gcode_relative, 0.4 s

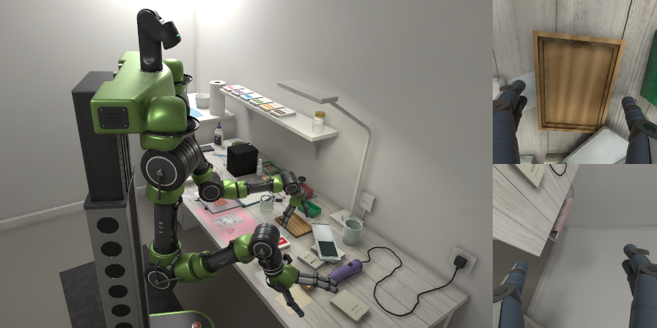R 466 -383 241, 80 -33 -50, 46 -19 87, 126, tips 0 -75 146, 12 74 147, -12 74 147. L 628 257 38, 0 0 -100, 92 39 0, 126, tips 0 75 145, 12 -74 146, -12 -74 146. Base. Camera 111 -1033 1024, 18 87 -46, 98 -17 5

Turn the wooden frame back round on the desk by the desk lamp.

T2 G91 G1 X-0.7 Y0.2 Z-14.4
